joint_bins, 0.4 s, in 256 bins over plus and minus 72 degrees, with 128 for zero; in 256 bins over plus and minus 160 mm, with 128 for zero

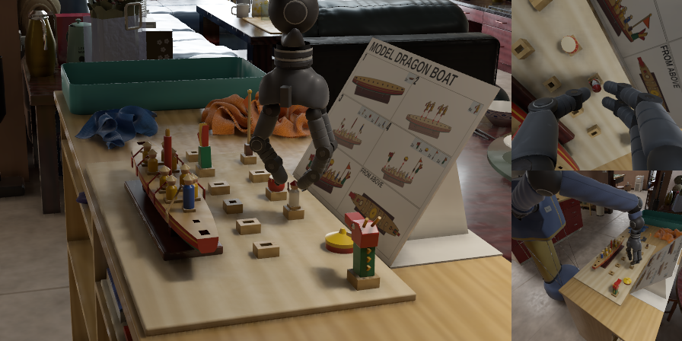R joints 116 30 -132 87 -63 21 -159, 884 -287 89, 3 -3 -100, 54 -84 4, 20, tips 0 -22 176, 15 21 178, -15 20 178. Torso joints 628. Camera 41 -1227 525, 60 73 -32, 78 -62 2

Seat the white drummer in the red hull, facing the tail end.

124 128 128 128 131 124 129 29 128 129 128 128 128 128 128 129 129 128
